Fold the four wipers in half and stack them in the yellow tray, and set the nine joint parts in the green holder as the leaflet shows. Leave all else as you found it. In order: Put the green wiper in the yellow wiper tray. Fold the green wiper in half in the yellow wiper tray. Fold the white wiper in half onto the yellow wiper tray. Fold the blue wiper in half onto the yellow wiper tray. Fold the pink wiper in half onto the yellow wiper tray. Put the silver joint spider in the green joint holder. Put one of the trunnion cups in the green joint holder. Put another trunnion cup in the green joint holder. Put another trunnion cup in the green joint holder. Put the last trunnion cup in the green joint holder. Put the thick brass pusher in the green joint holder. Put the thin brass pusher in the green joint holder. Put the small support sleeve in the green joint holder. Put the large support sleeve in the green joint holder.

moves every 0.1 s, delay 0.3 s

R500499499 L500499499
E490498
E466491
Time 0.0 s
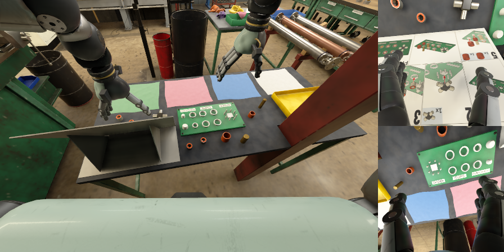C555 R548571361501600500400501500126t500425645i523574647m500574647r477574647e585490295 L443587326500600499600500500126t500576645i523426647m500426647r477426647e385499282 E500555

R501500498 E433483
E401475
E378469
E372468
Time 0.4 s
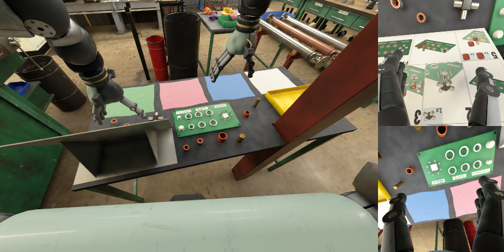C553 R532571365501600500401501488126t500425645i523574647m500574647r477574647e577491304 L432587319500600499599500512126t500576645i523426647m500426647r477426647e380499268 E493553

E383470
E408477
E443486
hold
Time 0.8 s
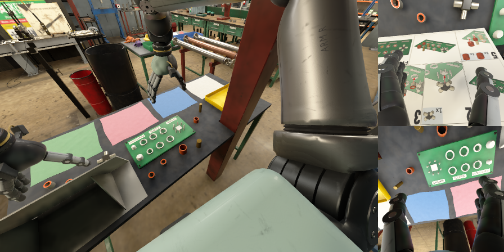C547 R469574365501600500417501445126t500425645i523574647m500574647r477574647e537493330 L401589278500600499583500555126t500576645i523426647m500426647r477426647e377501210 E466547

hold
hold
hold
hold
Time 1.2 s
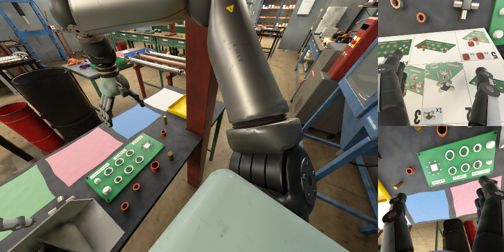C543 R437575352500600501433501426126t500425645i523574647m500574647r477574647e510494336 L392591251500600500567500574126t500576645i523426647m500426647r477426647e386503179 E452543

hold
E502499
E518493
E546484
E580472
E609462
E625456
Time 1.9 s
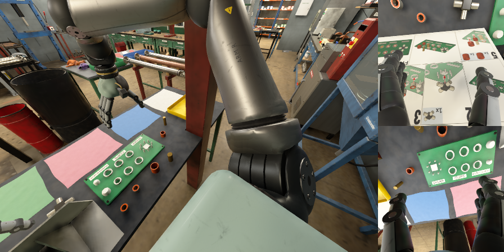C542 R441575354500600501431501428126t500425645i523574647m500574647r477574647e514495335 L393591254500600500569500572126t500576645i523426647m500426647r477426647e385503182 E453542

E627455
E612460
E581471
hold
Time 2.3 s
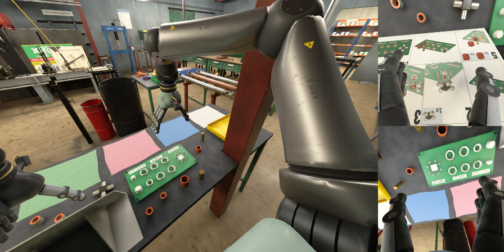C533 R501578365501600500406501466126t500425645i523574647m500574647r477574647e559498316 L414594297500600499594500534126t500576645i523426647m500426647r477426647e375506236 E480533

hold
hold
hold
hold
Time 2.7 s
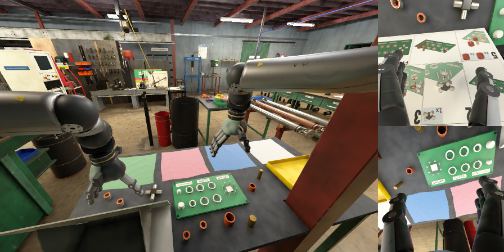C526 R545581356501600500400501498126t500425645i523574647m500574647r477574647e584500291 L441597320500600499600500502126t500576645i523426647m500426647r477426647e385509275 E499526

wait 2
E505501
E523503
E553507
E587512
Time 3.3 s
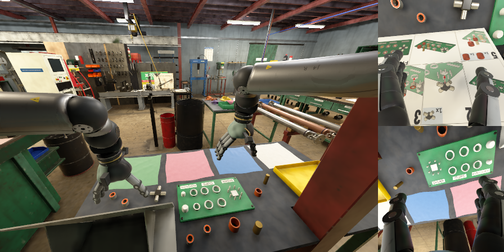C526 R548581355501600500400501500126t500425645i523574647m500574647r477574647e586501289 L443597321500600499600500500126t500576645i523426647m500426647r477426647e386509277 E500526

E616516
E636519
E644520
E638519
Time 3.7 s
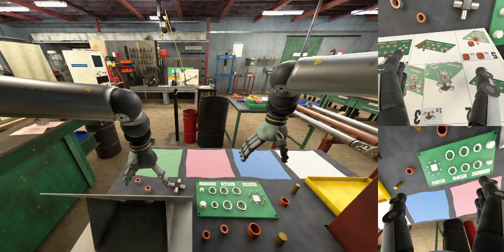C528 R578581340501600500403501524126t500425645i523574647m500574647r477574647e598500267 L467596332500600499597500476126t500576645i523426647m500426647r477426647e401508303 E514528

E619516
E589512
E554507
hold
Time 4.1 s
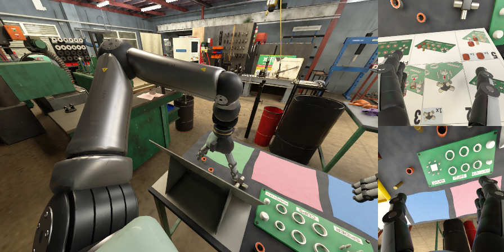C533 R630578267500600499439501579126t500425645i523574647m500574647r477574647e601498197 L539594330499600500561500421126t500576645i523426647m500426647r477426647e469506348 E552533

hold
hold
hold
hold
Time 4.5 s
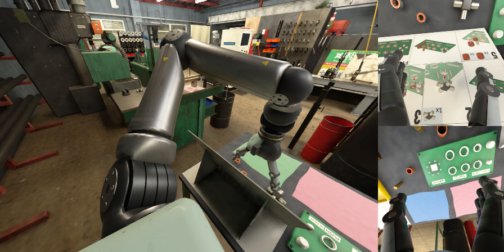C534 R635578243500600499455501589126t500425645i523574647m500574647r477574647e593497180 L557594321499600500545500411126t500576645i523426647m500426647r477426647e491506352 E563534

hold
R499499499
R499496499e501498502 L499496499e502497500
R499490499e501492502 L499490499e502491500
R499484499e501485502 L499484499e502484500
R499479499e500481503 L499479499e502480499
R499474499e499479504 L499474499e501478499
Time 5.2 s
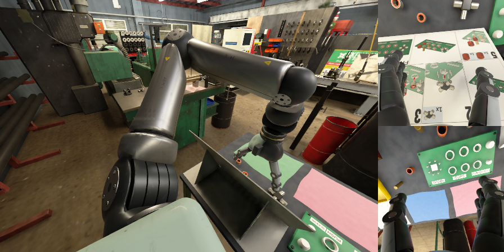C534 R635578242500600499455501589126t500425645i523574647m500574647r477574647e593497179 L557594321499600500545500411126t500576645i523426647m500426647r477426647e492506352 E563534

R499473499e499478504 L499473499e501478499
R499476499e500479503 L499476499e502479499
R500479499e501481503 L500479499e503480499
R500481500e501481503 L500481499e503481500
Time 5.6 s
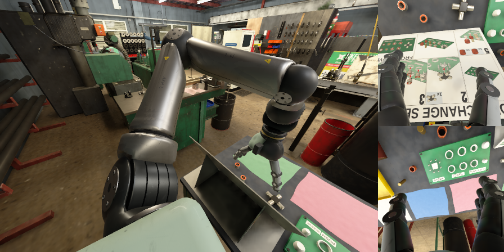C534 R635576242500600499455501589126t500425645i523574647m500574647r477574647e592497179 L557592321500600500545500411126t500576645i523426647m500426647r477426647e491505352 E563534

R499480500e501480502 L499480499e503480500
R499478499e501480502 L499478499e502479500
R499478498e501480502 L499478499e502479499
R499479499e501480502 L499479499e502480500
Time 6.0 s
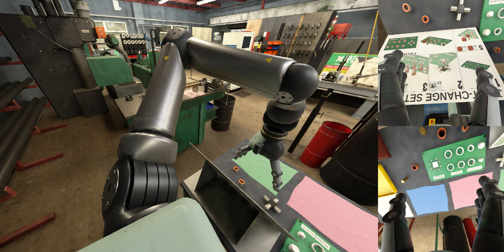C534 R635576242500600499455501589126t500425645i523574647m500574647r477574647e592498180 L557592321499600500545500411126t500576645i523426647m500426647r477426647e492506352 E563534

R499478499e500480503 L499478499e502479500
R499478499e501480503 L499478499e502479499
R499480499e501481502 L499480499e503480500
R499480499e501481502 L499480499e503480500
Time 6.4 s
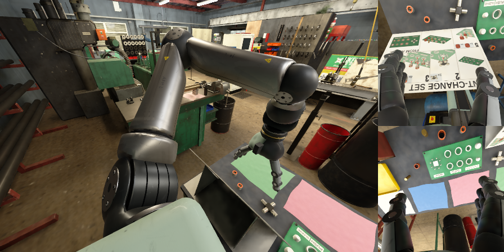C534 R635576242500600499455501589126t500425645i523574647m500574647r477574647e592497179 L557592321499600500545500411126t500576645i523426647m500426647r477426647e491505352 E563534

R499483499e502482502 L499483499e503481500
R499489499e503487501 L499488499e504486501
R499495499 Le503494501
hold
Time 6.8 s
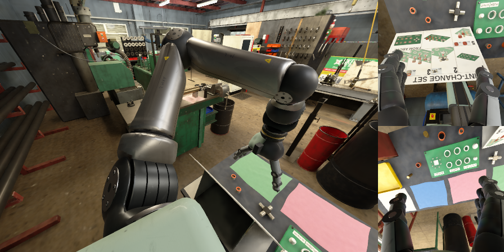C534 R635577242500600499455501589126t500425645i523574647m500574647r477574647e593497179 L557593321500600500545500411126t500576645i523426647m500426647r477426647e492505352 E563534

hold
hold
hold
R498499498 B500501500
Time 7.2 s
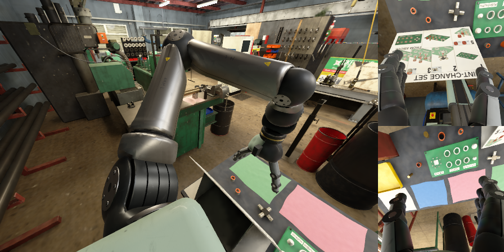C534 R635578242500600499455501589126t500425645i523574647m500574647r477574647e593497179 L557594321499600500545500411126t500576645i523426647m500426647r477426647e492506352 E563534

B496507504
L499499499 B489519512
B481531519
B475541525
B471548529
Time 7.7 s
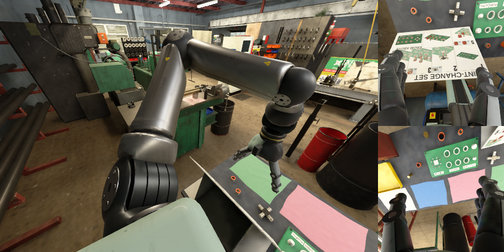C534 R634579242500600500455500589126t500425645i523574647m500574647r477574647e590497182 L556594321499600500545501411126t500576645i523426647m500426647r477426647e488506354 E563534

B470550530
B472548529
B475541526
B481531519
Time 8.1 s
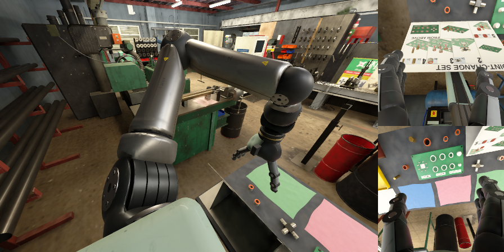C534 R634578242501600499455501589126t500425645i523574647m500574647r477574647e591497182 L556594321500600500545500411126t500576645i523426647m500426647r477426647e487506354 E563534

B489519512
B497507504
B500504501
B500509500
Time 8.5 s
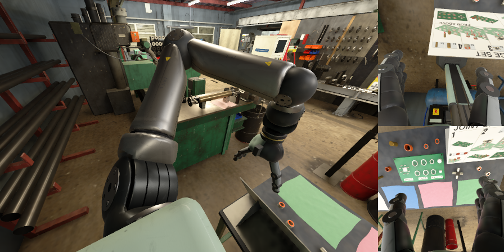C534 R636578241501600499455501589126t500425645i523574647m500574647r477574647e595497177 L558594320500600499545500411126t500576645i523426647m500426647r477426647e494506350 E563534

B500516500
B500523500
B500529500
B500535500
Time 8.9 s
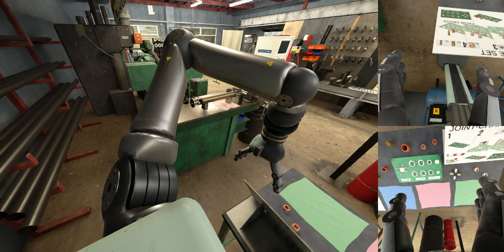C534 R635579242500600500455500589126t500425645i523574647m500574647r477574647e591498182 L557594321499600500545501411126t500576645i523426647m500426647r477426647e490506355 E563534

B500540500
B500544500
B500548500
B500554500
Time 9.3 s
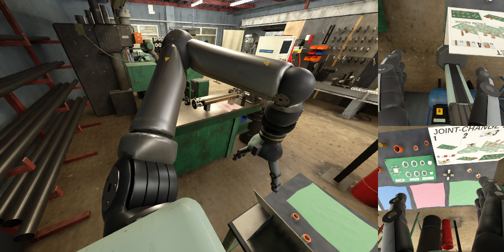C534 R635578242501600499455501589126t500425645i523574647m500574647r477574647e593497179 L557594321500600500545500411126t500576645i523426647m500426647r477426647e492506352 E563534

B500557500
B500560500
B500563500
B500567500
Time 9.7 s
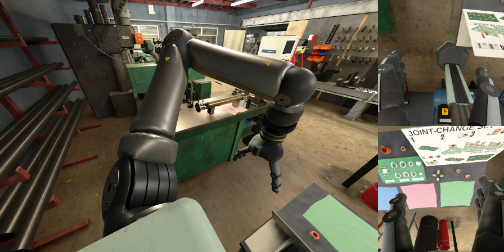C534 R635578242500600500455500589126t500425645i523574647m500574647r477574647e591497183 L557594321499600500545500411126t500576645i523426647m500426647r477426647e490506356 E563534

B500566500
B500567500
B500568500
B500568500
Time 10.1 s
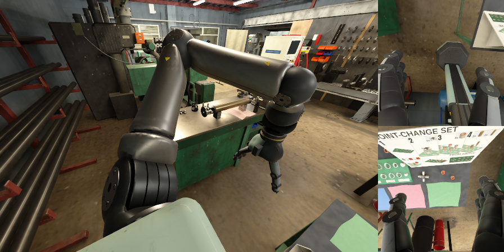C534 R635578242500600499455501589126t500425645i523574647m500574647r477574647e593497179 L557594321499600500545500411126t500576645i523426647m500426647r477426647e492506352 E563534

B500568500
B500565500
B500565500
B500561500
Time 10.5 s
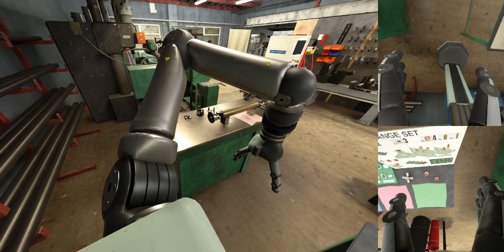C534 R635578242500600500455501589126t500425645i523574647m500574647r477574647e593497179 L557594321499600500545500411126t500576645i523426647m500426647r477426647e492506352 E563534

B500559500
B500556500
B500550500
B500546501
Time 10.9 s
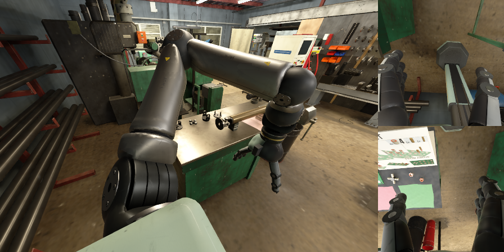C534 R635578242500600499455501589126t500425645i523574647m500574647r477574647e593497178 L557594320500600500545500411126t500576645i523426647m500426647r477426647e492506352 E563534

B500541500
B500537500
B500530500
B500526500
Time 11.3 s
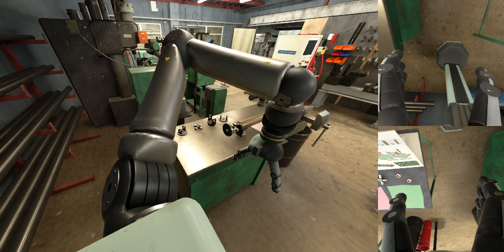C534 R635578242500600499455501589126t500425645i523574647m500574647r477574647e592497180 L557594320500600500545500411126t500576645i523426647m500426647r477426647e491506353 E563534

B500519500
B500513500
B500506500
hold
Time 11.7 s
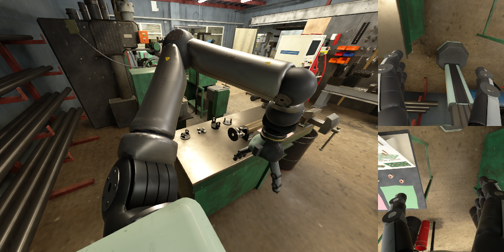C534 R635578242500600499455501589126t500425645i523574647m500574647r477574647e593497178 L557594320500600500545500411126t500576645i523426647m500426647r477426647e492506351 E563534

hold
hold
hold
hold
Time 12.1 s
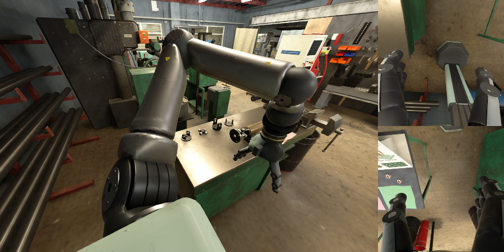C534 R635578242500600499455501589126t500425645i523574647m500574647r477574647e593497178 L557594320499600500545500411126t500576645i523426647m500426647r477426647e492506352 E563534

E497500
E481503
E453508
E420515
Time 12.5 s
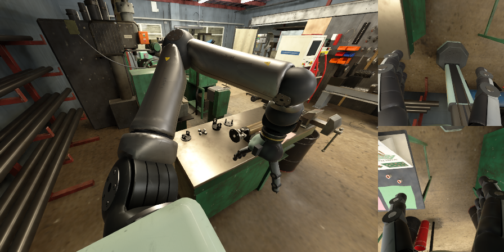C534 R635578242500600499455501589126t500425645i523574647m500574647r477574647e593497179 L557594321499600500545500411126t500576645i523426647m500426647r477426647e492506352 E563534

E389520
E367524
E358526
E361525
